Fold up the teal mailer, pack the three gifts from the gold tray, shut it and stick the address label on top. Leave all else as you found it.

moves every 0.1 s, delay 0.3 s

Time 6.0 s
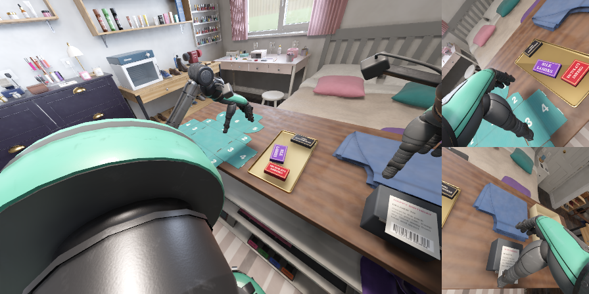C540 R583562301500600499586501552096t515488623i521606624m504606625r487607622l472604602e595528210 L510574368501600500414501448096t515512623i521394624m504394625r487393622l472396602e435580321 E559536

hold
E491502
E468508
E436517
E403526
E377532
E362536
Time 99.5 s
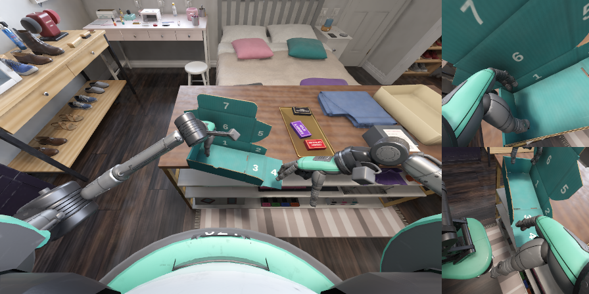C554 R561611290489592463432520570090t556516622i525620618m506621623r490540584l477538566e625558219 L491613334500600500489500401070t515496624i523411625m506410625r490460566l479461560e416586269 E500552

Rt477529484m500508492l486551483
Rt489508497i500503497r500510491
Rt495503499m500504496r499506493l498505494 L501501499500501500500
Rm500502498 L507509498500506500500
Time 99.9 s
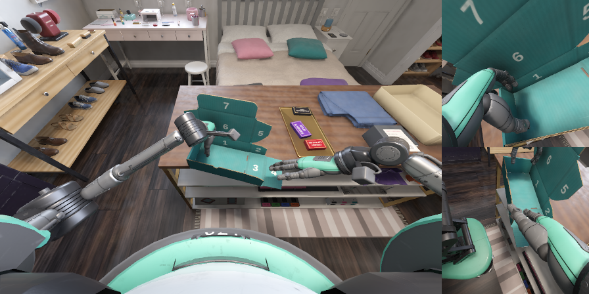C554 R561611290489592462432520570030t564599576i526641600m504648607r483636606l463612595e625558219 L491613334500600500489500401070t515496624i523411625m506410625r490460566l479461560e416586269 E500552

Ri500501498 L515520496500511500500e500500500
Rl500501499 L516527497500510500500
L512531499500507500500
Rt501499500i500501499 L509532500
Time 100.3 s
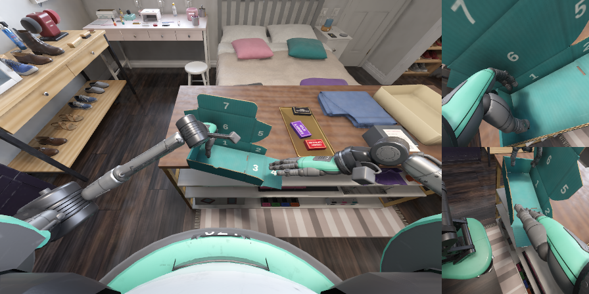C554 R561611290489592463432520570029t556604574i526642599m504653602r482644598l460622585e625558219 L494617334500600500480500402070t515496624i523411625m506410625r490460566l479461560e416587269 E500552

Ri500501499 L505531502
Rt500500501 L503525501
R500500499i500502497 L501517500
R501499495496501502500t499501500i500501498 L500509502501497500500
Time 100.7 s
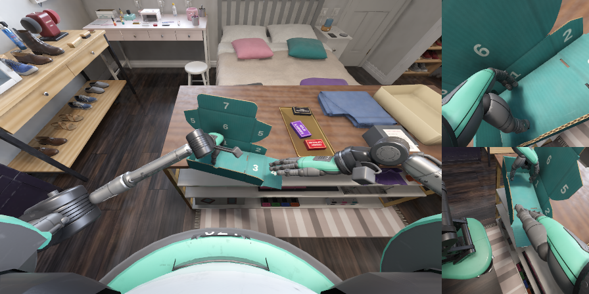C554 R561611289489592463432520570028t556604574i526641600m504653602r482644598l460623585e625558219 L498629334500600500474500403070t515496624i523411625m506410625r490460566l479461560e417588268 E500552

R502499491492503505500i500502497 L499505503500494500500
R503500490490504506500i500501499 L498505503499492500500
R504500490489504506500t501500500i500501499 L498505504500491500500m499498501
R504499490489505506500 L498505505500490501500t503498500i500499500m499497501
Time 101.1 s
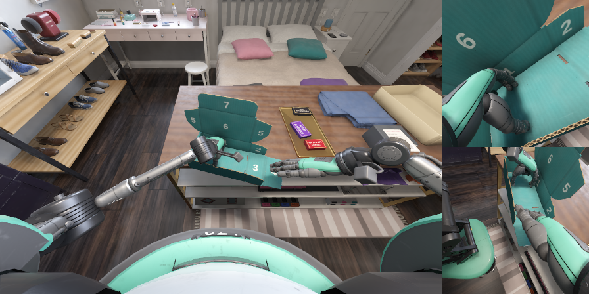C554 R561611287485589458433522571028t556604574i526640601m504653602r482644598l460623585e625559218 L499635335501600501478501402071t513498624i523411625m507412625r490460566l479461560e420591267 E500552

R503499491490504506500t499500500i501502497 L498505504499490501500
R502499494494502504500t497501500 L498505503499491500500t504496501
Ri500501498 L498505504499491500500m499498501
Rt496501500i500503497
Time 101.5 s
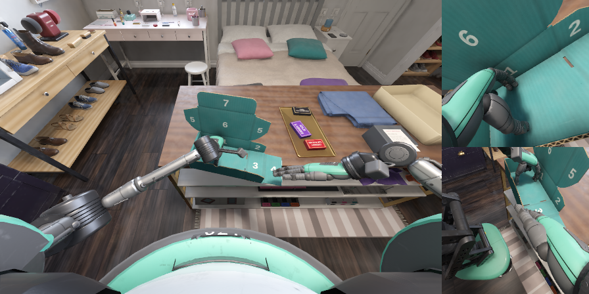C554 R562610282474580446435527571029t557603574i526641600m505653602r482644598l460623585e623560215 L499635336500600501491501400072t514498624i524410625m507411625r490460566l479461560e424592267 E500552

Rt501500500 Lm498498501
Lt504496500
Ri500501499 L498506500
Ri500501499 Lm499498501
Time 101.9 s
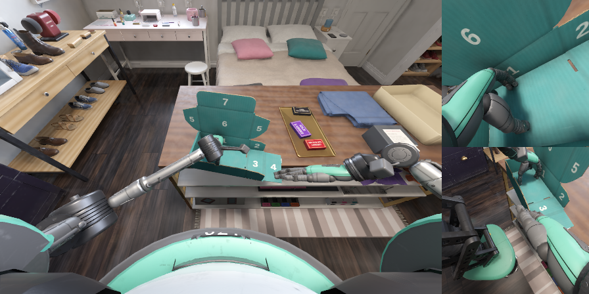C554 R562610281473579445435527571028t553605574i526642599m504653602r482644598l460623585e623561215 L499635337500600501498501400072t514497624i524410625m507410625r490460566l479461560e425593267 E500552

hold
R492503497i500501498
R476509490
R463515485500502500500 Lm500499501
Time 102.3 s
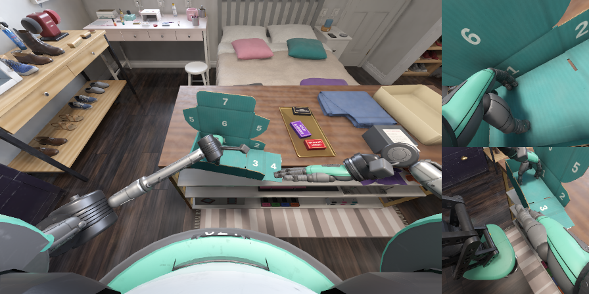C554 R562610282473579445435527571029t555604574i527643598m504653602r482644598l460623585e623560215 L499635338500600501498501400072t516497624i524410625m506409625r490460566l479461560e425593267 E500552

R458518487500504499500i500500499e502499506 L498506500499499500500t502497501
R457519494501507499500i500500499e502503512 Lt501497501
R458521503502511500500e496515511
R459522508502514500500i500501499e486530505 L499505500
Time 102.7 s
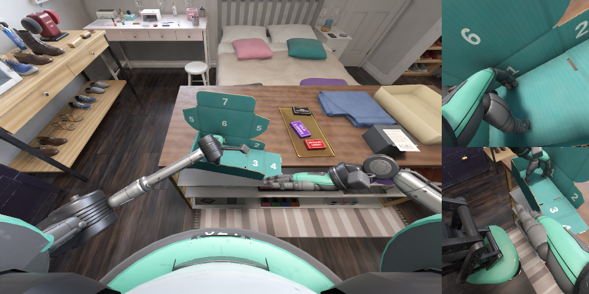C554 R551615277472578445436528572028t555604574i526641600m504653602r482644598l460623585e623561215 L499635338500600501498501400071t516496624i524410625m506410625r490460566l479461560e425593267 E500552

R459522509503516499500i501504495e477539498 L499504499
R464518512503515498500e473539496 Lt500497500
R476510518503511498500 L498503500m500499500
R491505520503505498500 Li500502500m500501500
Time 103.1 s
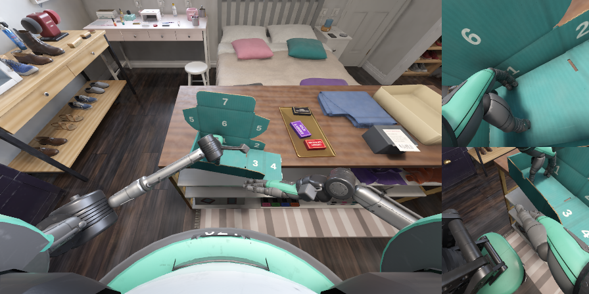C554 R533624277464580451449528582027t555604574i526639602m504653602r482644598l460623585e620567219 L499635338500600501499501400071t516496625i524410625m506410625r490460566l479461560e425593267 E500552

R504503516501498499500i500503496 Lt499495500i500504500m500504499r500500498l500499498
R510500512500494500500 L499503502t499492500i500505500m500506500r500500497l501500497
R512499511501494500500 L499503502500501500500t499494500i500502500m500505500l501499497
R512499511501494500500 L498503502t499497500m500501500r500500497l501499497
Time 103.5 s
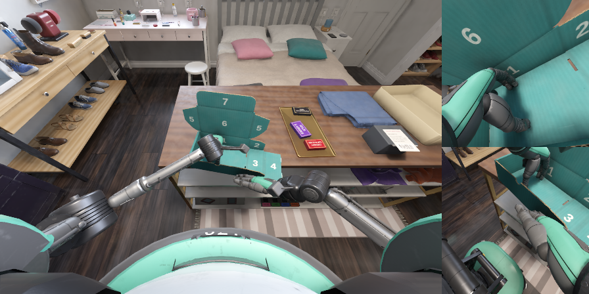C554 R525628285462582458459526588028t555604574i527640601m504653602r483644598l460623585e612581222 L498635338500600501499501400069t516495625i523412625m506409625r490460566l478461559e426593267 E500552

R511499511500493500500 L498503502500501501500t499500500i500498500m500499500r500500497l500500498
R511500505500494500500 L498503502500501501500t498502500i500498500m500498500l500499498
R510500490499496500500r499502498 Lt498503500i500498500r500499499l500500499
R516500482499497501500r498502498 L498505499t498503500r500499501l500500501
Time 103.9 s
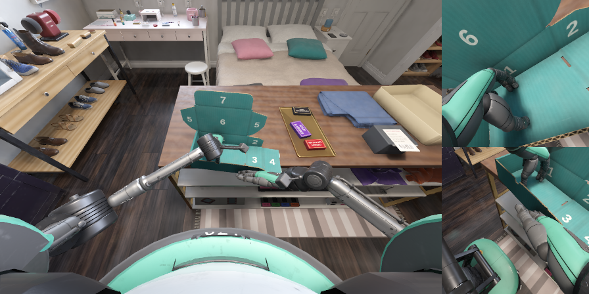C554 R529628288465582455452525584028t555604574i526640601m504653602r483643599l460623585e613579225 L498635338501600500498500400061t517490625i523414625m506413625r490460563l479460556e425593267 E500552

R530499485498494501500r500501499 L498508499t498503500i500499500m500498500r500500502
R540498492497490502500 L498510499l500501502
R543498496496489502500e514475498 Li500499500r500500502l500500502
R535498497496492502500 Lt498503500
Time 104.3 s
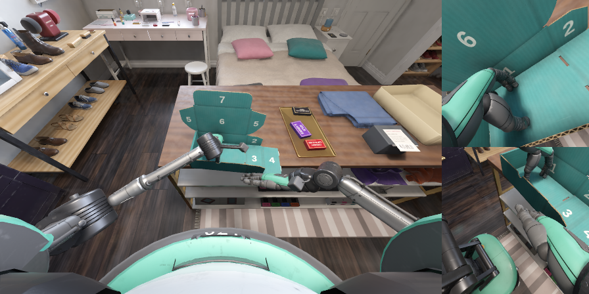C554 R539628284469581451444526579028t555604574i526640601m504653602r482645597l460623585e620570224 L498635339501600500497500400064t517491625i524412625m506412625r490459562l479460556e426593268 E500552

R518499499 Lt498503500
Rr500500501
hold
Lm500498501r500501501l501501501
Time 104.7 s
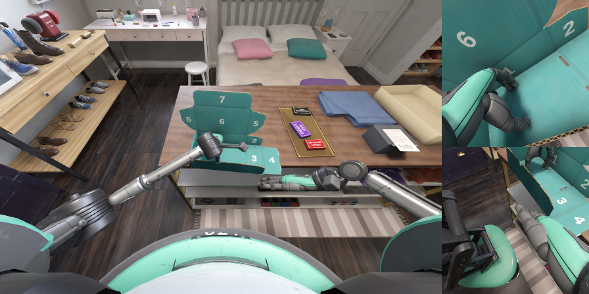C554 R553628282472578444435527571028t555604574i526640601m504653602r482645597l460623585e624562223 L498635339501600500497500400065t517492624i523412625m506413625r490459564l478460558e425592268 E500552

R500500501500499500500r500500499
R499500501500500500500r500499500
R495500507500503500500r500500499
R492500515500505500500
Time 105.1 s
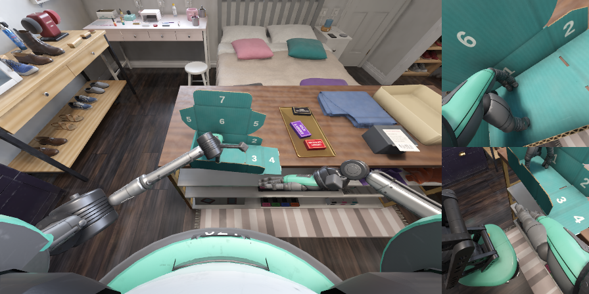C554 R553628282473579444435527570028t555604574i526640601m504653602r482645598l460623585e624562223 L498635339501600500497500400065t517492624i523412625m506413625r490460565l479461558e426592268 E500552

R499500528500502500500
R507500538499497500500
R505500545499491500500r500500501
R498499546500485500500r500499501
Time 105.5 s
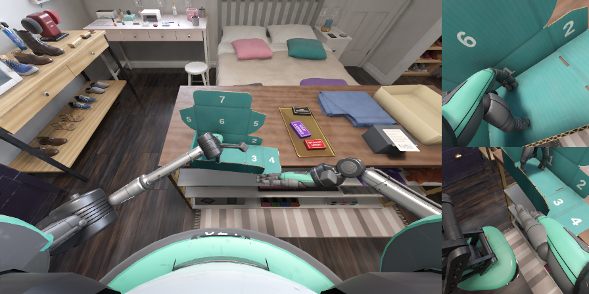C554 R551628288471578445437528573028t555604574i526640601m504653602r482645597l460623585e622566227 L498635339501600500497500400065t517492624i523411625m506412625r490460565l479461559e426593268 E500552

R488498540501483500500r500500501
R480499533501483500500
R478499523501484500500
R478498513501485500500r500501499
